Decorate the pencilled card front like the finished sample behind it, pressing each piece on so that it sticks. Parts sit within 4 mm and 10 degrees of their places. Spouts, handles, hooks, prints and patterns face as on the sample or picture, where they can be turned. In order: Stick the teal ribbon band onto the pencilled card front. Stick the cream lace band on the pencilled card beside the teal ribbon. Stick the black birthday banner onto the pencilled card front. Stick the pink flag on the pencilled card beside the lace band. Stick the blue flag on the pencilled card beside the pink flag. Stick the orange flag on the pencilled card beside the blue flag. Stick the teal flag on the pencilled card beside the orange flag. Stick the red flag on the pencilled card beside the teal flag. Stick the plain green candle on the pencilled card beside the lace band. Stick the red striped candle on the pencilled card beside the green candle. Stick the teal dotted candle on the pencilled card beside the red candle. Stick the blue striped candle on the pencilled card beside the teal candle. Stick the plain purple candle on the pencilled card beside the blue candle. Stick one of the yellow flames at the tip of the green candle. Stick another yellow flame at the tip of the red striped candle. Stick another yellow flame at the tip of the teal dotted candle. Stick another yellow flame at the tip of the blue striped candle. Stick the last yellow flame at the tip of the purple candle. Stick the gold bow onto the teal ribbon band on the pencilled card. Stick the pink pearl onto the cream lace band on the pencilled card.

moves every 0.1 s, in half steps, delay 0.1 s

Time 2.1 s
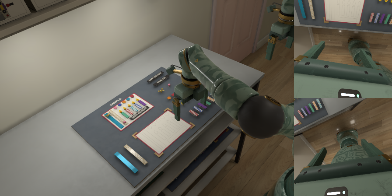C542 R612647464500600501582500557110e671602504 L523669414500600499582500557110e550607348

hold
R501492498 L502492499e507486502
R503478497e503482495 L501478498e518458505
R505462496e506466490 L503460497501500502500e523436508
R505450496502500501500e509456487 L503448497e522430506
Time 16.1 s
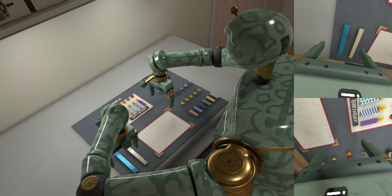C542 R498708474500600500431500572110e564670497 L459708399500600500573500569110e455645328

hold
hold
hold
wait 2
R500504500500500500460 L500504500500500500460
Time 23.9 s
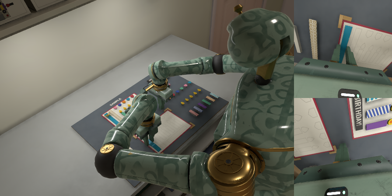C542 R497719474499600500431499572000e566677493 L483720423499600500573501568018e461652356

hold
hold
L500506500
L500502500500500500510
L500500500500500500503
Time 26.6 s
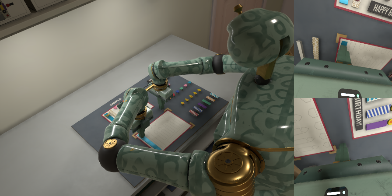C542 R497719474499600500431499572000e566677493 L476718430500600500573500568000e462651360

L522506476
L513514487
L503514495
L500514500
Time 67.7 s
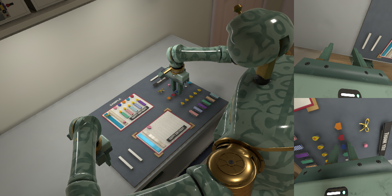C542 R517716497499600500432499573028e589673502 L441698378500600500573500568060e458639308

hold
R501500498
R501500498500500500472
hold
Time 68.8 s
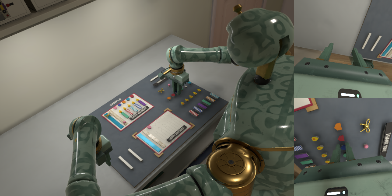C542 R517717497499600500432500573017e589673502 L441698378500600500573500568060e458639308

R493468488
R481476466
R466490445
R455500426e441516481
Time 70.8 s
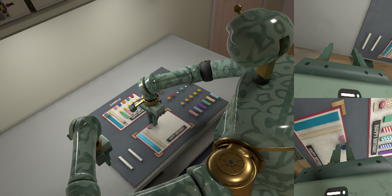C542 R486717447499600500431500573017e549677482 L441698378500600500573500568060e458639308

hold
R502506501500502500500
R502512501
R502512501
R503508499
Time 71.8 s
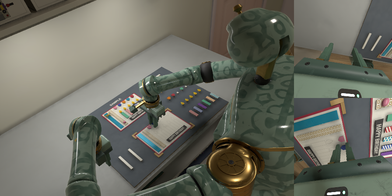C542 R487719448499600500432500573017e550678481 L441698378500600500573500568060e458639308

hold
hold
hold
hold
R502490501
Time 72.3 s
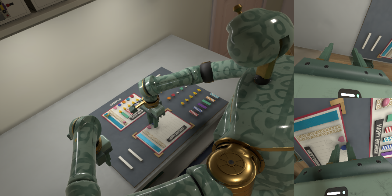C542 R487719448499600500432500573022e550678481 L441698378500600500573500568060e458639308

R499482502
R490486512
R483496520500498500500
R486502515
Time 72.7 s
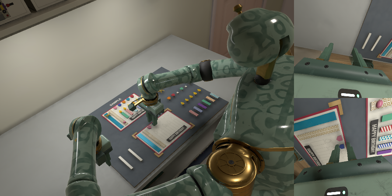C542 R485717450499600500432500573022e549676482 L441698378500600500573500568060e458639308

R496506507
R502510501
R501510498
R501508498e503512492
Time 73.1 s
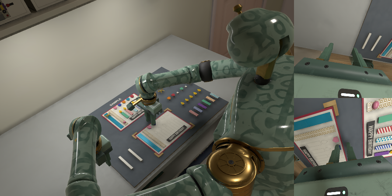C542 R484718451499600500431499573022e549677481 L441698378500600500573500568060e458639308

hold
hold
hold
R501496498
R501486498
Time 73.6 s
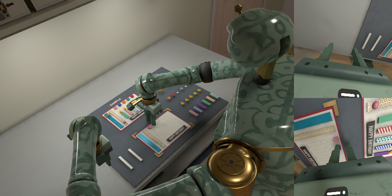C542 R484718451499600500431500573022e549677481 L441698378500600500573500568060e458639308

R502472504502500501500
R508466510502500501506
R518476528
R529490547
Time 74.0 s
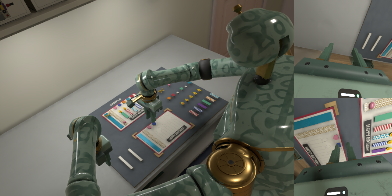C542 R485712452498600500431499573028e550673485 L441698378500600500573500568060e458639308

R542496565
R548500574e560504541
R548502576e563506536
R548502576e562502533
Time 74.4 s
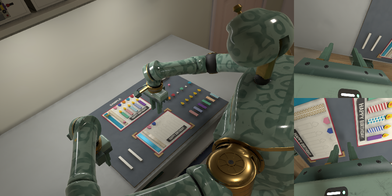C542 R494712467498600500431499573028e562674493 L441698378500600500573500568060e458639308

R546502570e557498530
R541502562e549498524
R531502551e539500518
R524506537e530500509
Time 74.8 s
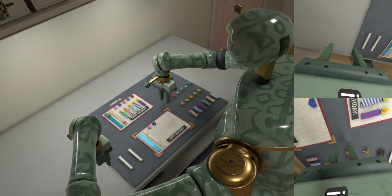C542 R502712480498600500431499573028e571674498 L441698378500600500573500568060e458639308

R515508524e519502503
R510510514
R506508506
R502504504
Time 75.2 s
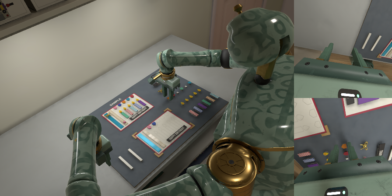C542 R506714486499600500431499573028e576674499 L441698378500600500573500568060e458639308

R502502501
hold
hold
R501506498
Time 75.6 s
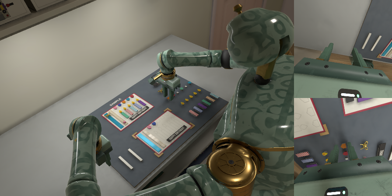C542 R506715486499600501431499573028e576675499 L441698378500600500573500568060e458639308

R500512500498500499500
R500510500
hold
R501500498
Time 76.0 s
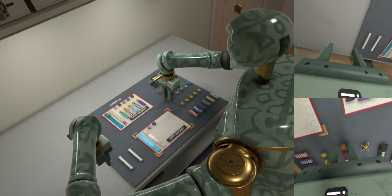C542 R506717486499600500431500573028e576676498 L441698378500600500573500568060e458639308

R501500498500500500472
R500500500
hold
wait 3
R500492500
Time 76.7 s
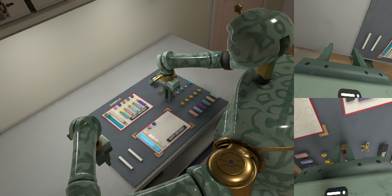C542 R506717486499600500431500573017e576676498 L441698378500600500573500568060e458639308

R500484500
R499474494
R495470485
R484478461
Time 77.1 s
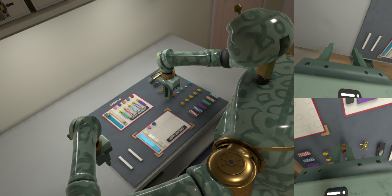C542 R505713485499600500431499573017e576674499 L441698378500600500573500568060e458639308

R473494438
R466504419e448512474
R463508410e443516466
R465508411502500501500e443512463
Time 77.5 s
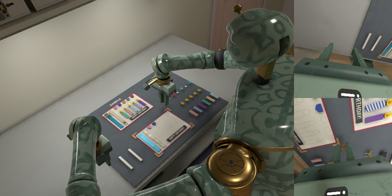C542 R500712471500600500431500573017e568673497 L441698378500600499573500568060e458639308

R468506420e450508463
R476506437e461508468
R481508452
R487512468
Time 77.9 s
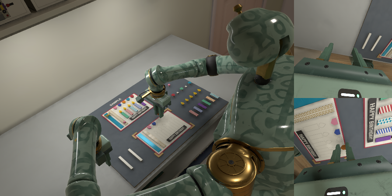C542 R493714455499600501431499573017e555675488 L441698378500600500573500568060e458639308

R493512481
R499510490
R499504497
hold
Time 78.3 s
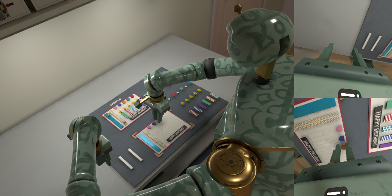C542 R492717452499600500432499573017e554677486 L441698378500600500573500568060e458639308

R500500500
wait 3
R503506499
R503510499
R503512499
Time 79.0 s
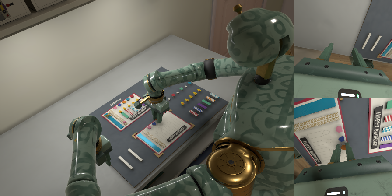C542 R492718452499600501431499573017e555678485 L441698378500600500573500568060e458639308

R500508500
R500504500
hold
hold
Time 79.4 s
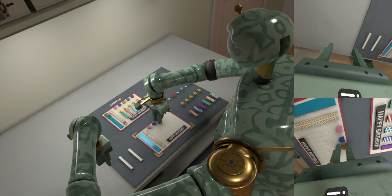C542 R492719452499600500431499573017e555678485 L441698378500600500573500568060e458639308

R500502500
R500500500500500500510
R500500500500500500505
hold
hold
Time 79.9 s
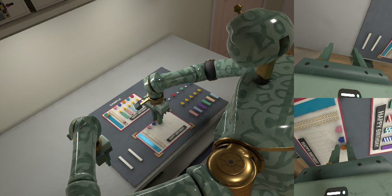C542 R492719452499600500431499573022e555678485 L441698378500600500573500568060e458639308

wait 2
R501490498
R499484502
R490488512
R483496522
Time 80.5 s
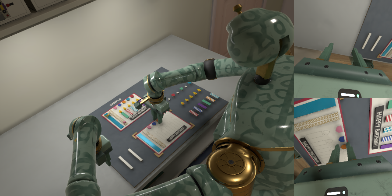C542 R491717452499600500431499573022e554677486 L441698378500600500573500568060e458639308

R486502517
R494506506499500502500
R500508500
R501510498
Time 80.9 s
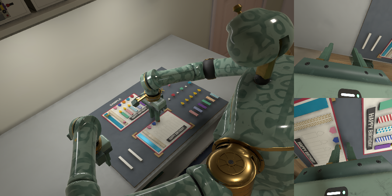C542 R489717456499600500431499573022e554677485 L441698378500600500573500568060e458639308

hold
R503508499
hold
hold
R502496501
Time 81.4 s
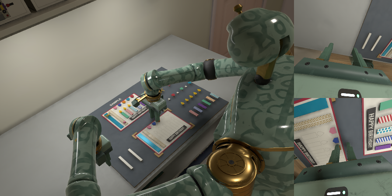C542 R489718455499600500431499573022e554677485 L441698378500600500573500568060e458639308

R502484501
R504472505e498486511
R511466512500500500506e504484517
R527476532e525488528
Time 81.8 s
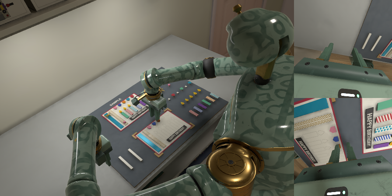C542 R489715456499600500431499573022e554676486 L441698378500600500573500568060e458639308

R544488554e549492539
R558498573e567498543
R564500582e580498542
R567502584e585496538
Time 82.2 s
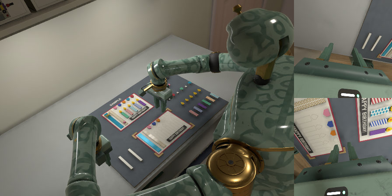C542 R499712469499600500431499573028e567674496 L441698378500600500573500568060e458639308

R567502584e584494532
R569502585e584492528
R567502584e582490524
R567502584e581486519
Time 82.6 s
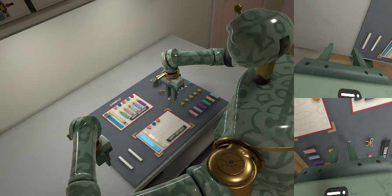C542 R512712485498600500431499573028e581673501 L441698378500600500573500568060e458639308

R567502584e577484514
R563500576
R555502566
R544502554
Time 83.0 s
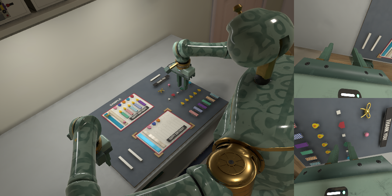C542 R527712504498600500431499573028e601668505 L441698378500600500573500568060e458639308

R532504542
R522508528
R514510516
R507508507
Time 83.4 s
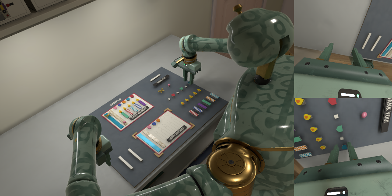C542 R533714512499600500431499573028e605667505 L441698378500600500573500568060e458639308

R503504502
hold
hold
R501500498
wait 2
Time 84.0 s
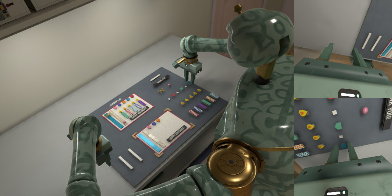C542 R534715513499600500431499573028e606667505 L441698378500600500573500568060e458639308

hold
R500506500
R501512498
R501510498
hold
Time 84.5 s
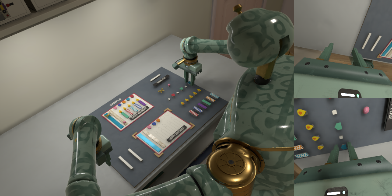C542 R534717513499600500431499573028e606668504 L441698378500600500573500568060e458639308

R500500500
R500500500500500500472
hold
hold
hold
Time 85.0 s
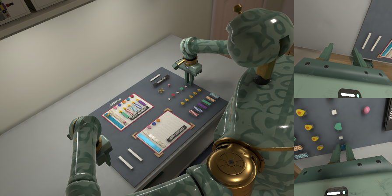C542 R534717513499600500431499573017e606668504 L441698378500600500573500568060e458639308

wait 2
R501492498
R501484498
R498474496
R493470488
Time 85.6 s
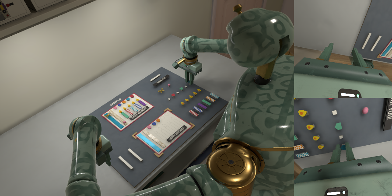C542 R534715513499600500431499573017e606667505 L441698378500600500573500568060e458639308

R480478468
R465488447
R453498429e449524494
R446502420
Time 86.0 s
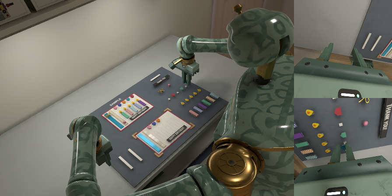C542 R528711504499600500431499573017e602667505 L441698378500600500573500568060e458639308

R444506417
R446504418
R446504418
R444504417e427520477
